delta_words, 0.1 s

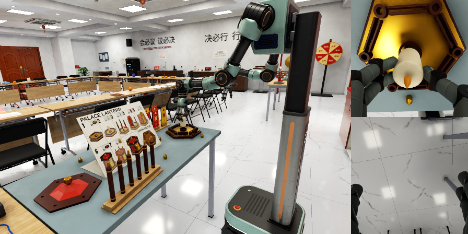R 438 326 1667, 0 100 0, -64 0 -77, 126, tips 0 -75 146, 12 74 147, -12 74 147. L 40 387 1308, -1 100 -2, 63 2 78, 31, tips 0 24 145, 12 -23 146, -12 -24 146. Base. Camera 1249, -1 28 96, 100 3 0

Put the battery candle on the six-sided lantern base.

R right 0 tipaway 0 L down 6 away 1 tipaway 0 close 15t500479492i500517495m500518494 B500500500
